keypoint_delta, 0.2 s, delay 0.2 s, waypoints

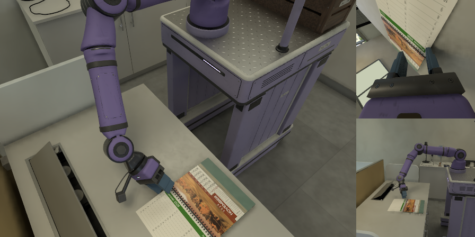R -39 718 345, 68 67 -30, -60 74 31, 44. Camera 761, 1 75 66, 100 -1 0

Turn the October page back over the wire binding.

R526488493464556522443528531
